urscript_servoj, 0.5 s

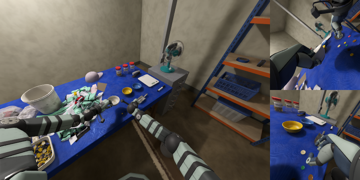R joints 52 -4 115 63 -7 67 -76, 643 94 810, 38 41 -83, 81 -58 8, 18, tips 14 18 91, 14 61 92, 5 37 62, -8 34 56. L joints 96 63 42 103 -26 13 -93, 578 254 846, 53 -24 -82, -74 33 -58, 0, tips 13 -31 105, 19 -43 106, 4 -42 104, -10 -43 102. Torso joints 682. Camera 138 12 1423, 74 8 -66, 11 -99 0
servoj([0.9086, -0.0758, 2.0048, 1.0919, -0.1142, 1.1769, -1.3192]) # right
rq_move(198) # right
set_thumb([0.014, 0.018, 0.091]) # right
set_index([0.014, 0.061, 0.092]) # right
set_middle([0.005, 0.037, 0.062]) # right
set_ring([-0.008, 0.034, 0.056]) # right
servoj([1.6712, 1.1036, 0.7357, 1.7988, -0.4514, 0.2340, -1.6167]) # left
rq_move(255) # left
set_thumb([0.013, -0.031, 0.105]) # left
set_index([0.019, -0.043, 0.106]) # left
set_middle([0.004, -0.042, 0.104]) # left
set_ring([-0.010, -0.043, 0.102]) # left
set_torso([0.682])

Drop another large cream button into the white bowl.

servoj([0.9587, -0.2614, 2.0794, 0.6709, -0.0512, 0.9457, -1.2803]) # right
set_index([0.014, 0.060, 0.092]) # right
set_ring([-0.008, 0.034, 0.055]) # right
servoj([1.6717, 1.1039, 0.7356, 1.8005, -0.4514, 0.2350, -1.6178]) # left
set_thumb([0.014, -0.055, 0.094]) # left
set_index([0.016, -0.028, 0.099]) # left
set_middle([0.004, -0.039, 0.103]) # left
set_ring([-0.010, -0.039, 0.099]) # left
